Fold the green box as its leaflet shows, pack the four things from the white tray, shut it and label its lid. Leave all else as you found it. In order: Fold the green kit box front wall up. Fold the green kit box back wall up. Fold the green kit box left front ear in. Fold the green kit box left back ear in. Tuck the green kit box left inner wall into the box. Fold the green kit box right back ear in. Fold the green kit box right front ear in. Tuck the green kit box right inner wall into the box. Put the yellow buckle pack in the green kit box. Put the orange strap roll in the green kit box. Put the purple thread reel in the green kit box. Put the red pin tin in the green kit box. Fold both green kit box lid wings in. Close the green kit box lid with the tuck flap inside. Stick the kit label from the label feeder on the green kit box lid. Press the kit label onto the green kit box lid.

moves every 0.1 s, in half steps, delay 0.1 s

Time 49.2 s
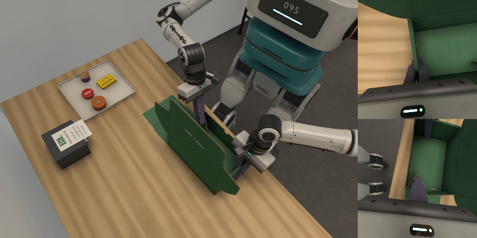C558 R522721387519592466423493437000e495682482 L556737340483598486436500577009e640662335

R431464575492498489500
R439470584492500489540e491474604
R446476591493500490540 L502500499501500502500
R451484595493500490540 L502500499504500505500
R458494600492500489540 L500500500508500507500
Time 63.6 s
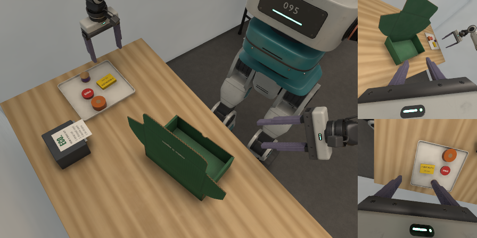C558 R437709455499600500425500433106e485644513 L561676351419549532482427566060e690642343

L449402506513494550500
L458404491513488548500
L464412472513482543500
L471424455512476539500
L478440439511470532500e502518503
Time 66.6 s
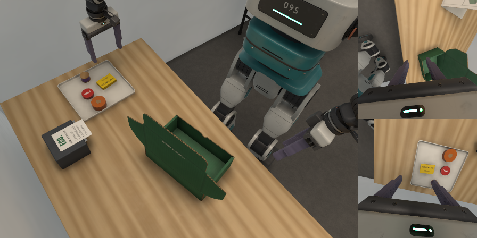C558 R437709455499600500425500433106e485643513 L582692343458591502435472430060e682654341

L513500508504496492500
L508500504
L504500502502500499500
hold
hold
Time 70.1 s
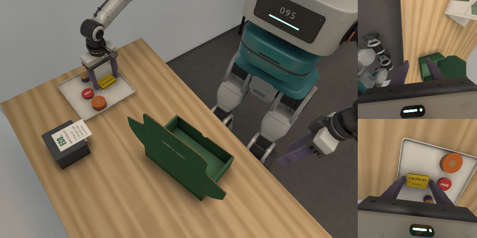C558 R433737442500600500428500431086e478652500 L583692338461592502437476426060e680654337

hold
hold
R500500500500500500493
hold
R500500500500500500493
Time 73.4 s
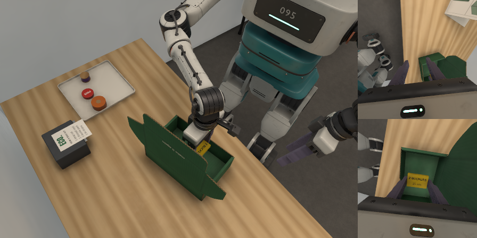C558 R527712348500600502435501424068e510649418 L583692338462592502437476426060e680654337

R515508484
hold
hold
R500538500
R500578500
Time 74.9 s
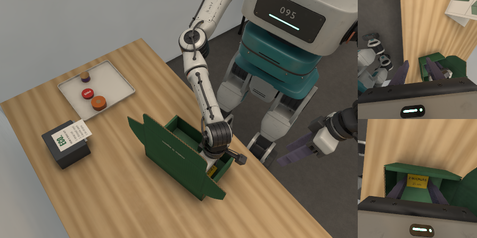C558 R531736344500600500435500424071e517659417 L583692338461592502437476426060e680654337

hold
hold
hold
R500444500
R495390504
R469386521
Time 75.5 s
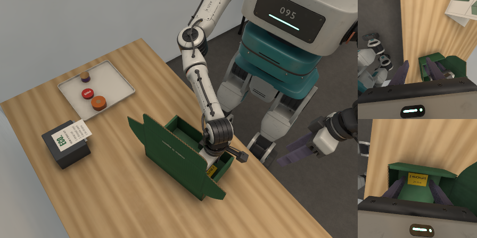C558 R531725344500600500435500424082e514654417 L583692338461592503437476426060e680654337

R437416546
R407454563e416480561
R392484572502500499504e415490577
R388500577
R388500577500500500507
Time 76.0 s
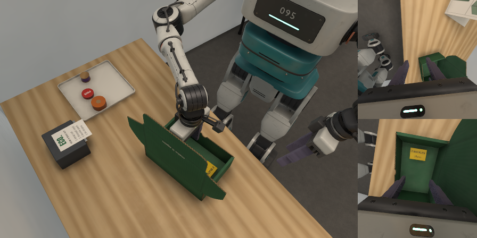C558 R507713360500600500435500424082e493650434 L583692338461592503437476426060e680654337

R388500577
R388502577502500499503
R390500576e462494576
R388500577e467486573
R388500577
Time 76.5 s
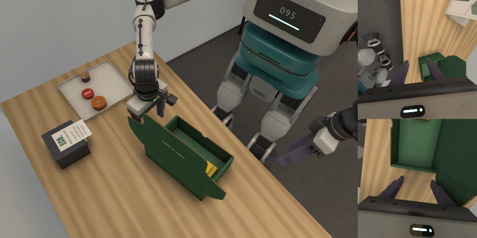C558 R476713381501600500435500424092e480649456 L583692338461592503437476426060e680654337

R388500577
R388500575
R388500575
R388500577
R390504576
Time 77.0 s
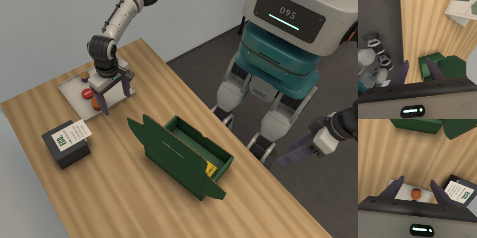C558 R446713402501600500435500424092e476648470 L583692338461592503437476426060e680654337

R404524565
R423542551e501506502
R453536533e500504497
R478516514
R494506502
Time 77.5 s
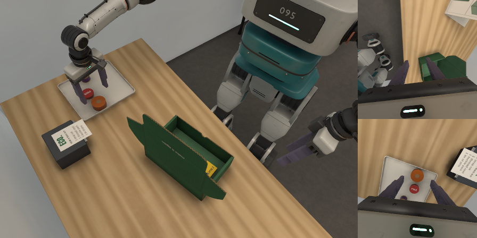C558 R428720414501600500435500424092e476648471 L583691338461592502437476426060e680654337

hold
hold
hold
R506532498500500500493
R510564497
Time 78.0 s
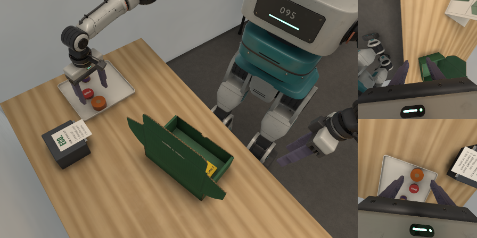C558 R429723414500600500435500424092e477650471 L583692338461592502437476426060e680654337

R506564498
R502544499
R500534500500500503493
R500530500
R500520500500500500494
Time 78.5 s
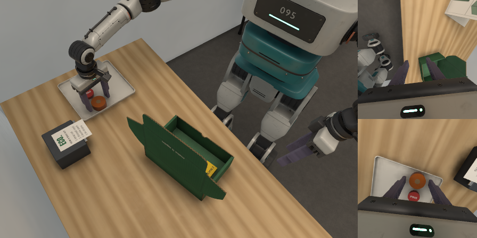C558 R430736414500600500435500424078e478655470 L583692338461592502437476426060e680654337

hold
hold
R500498500500500500493
hold
R500500500500500500493
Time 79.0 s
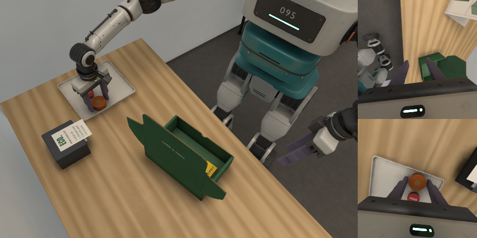C558 R430737414500600500435500424058e478656469 L583692338461592502437476426060e680654337

hold
R500500500500500500493
hold
R500500500500500500493
hold
hold
R500500500500500500504
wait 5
R500442500
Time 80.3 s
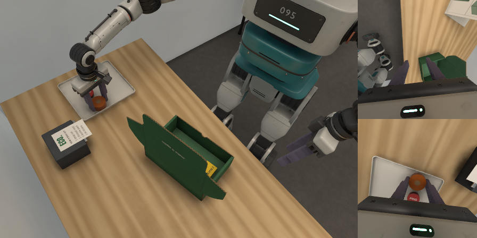C558 R430737414500600500435500424054e478656469 L583692338461592502437476426060e680654337

R503388498
R518372487e488444517
R542394473
R574434452
R599474432
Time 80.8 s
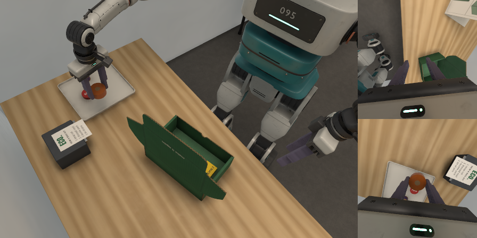C558 R438710408499600500435499424054e476645473 L583692338461592503437476426060e680654337

R612496423
R613500424e507504460
R613502424e510502450
R613500424
R613500424
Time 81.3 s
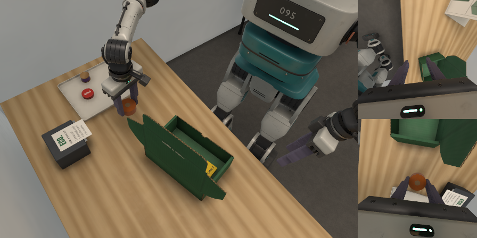C558 R469710387499600500435500424054e478647461 L583692338461592502437476426060e680654337

R610500424
R610500424
R613500424e538500421
R613500424e545494418
R610502424
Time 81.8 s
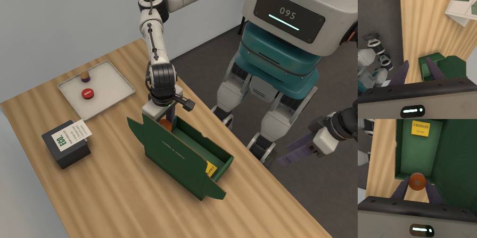C558 R500710366500600501435500424054e488648440 L583692338461592502437476426060e680654337

R606514427
R596526435
R558520461
R520506487
hold
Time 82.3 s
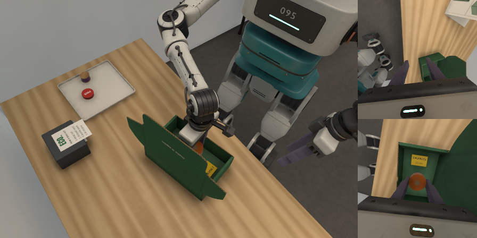C558 R519713353500600500435500424054e500650426 L583692338461592502437476426060e680654337

hold
hold
hold
R498540501
R497578500
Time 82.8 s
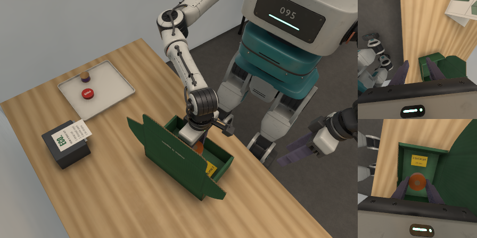C558 R519716353500600500435500424054e500651426 L583691338461592502437476426060e680654337

R500594500
R500586500
R500564500
R500538500498500501514
R500516500
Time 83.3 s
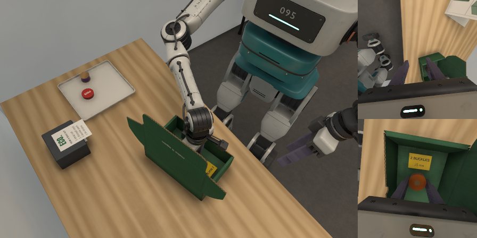C558 R519736353500600500435500424054e504661427 L583692338461592502437476426060e680654337

hold
hold
R500500500
hold
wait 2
R500442500e486466498
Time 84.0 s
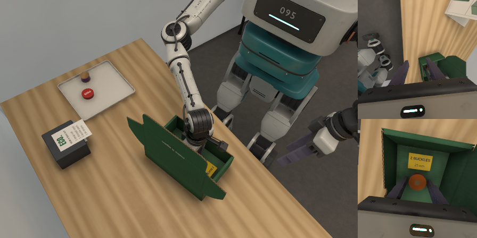C558 R519736354500600500435500424068e503661427 L583692338461592502437476426060e680654337

R495388504e474440499
R471386525
R442418552503500500500
R416456574503498500500
R401484585503496500500
